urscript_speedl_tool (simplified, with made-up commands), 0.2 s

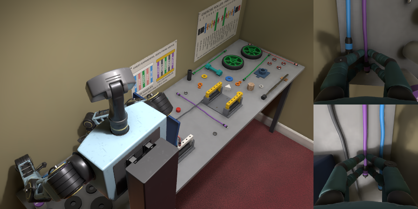R -373 1432 1166, -3 100 -3, -66 0 75, 1, tips 18 -9 132, 19 8 132, -19 11 130, -19 -13 130. L -629 1432 900, 3 100 3, 78 0 -63, 4, tips 19 10 132, 19 -10 132, -19 -13 131, -19 19 131. Base. Camera 1447, 0 68 73, 100 0 0

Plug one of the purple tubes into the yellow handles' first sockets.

right: speedl(in_tool([0.000, 0.000, 0.000, 0.00, 0.00, 0.00]), a=5)
right: rq_move(255)
right: set_thumb([0.000, 0.000, 0.000])
right: set_index([0.000, 0.000, 0.000])
right: set_middle([0.000, 0.000, 0.000])
right: set_ring([0.000, 0.000, 0.000])
left: speedl(in_tool([0.000, 0.000, 0.000, 0.00, 0.00, 0.00]), a=5)
left: rq_move(255)
left: set_thumb([0.000, -0.012, -0.011])
left: set_index([0.000, 0.027, -0.018])
left: set_middle([0.000, 0.039, -0.017])
left: set_ring([0.000, -0.035, -0.013])
set_base([0.000, 0.000, 0.00])
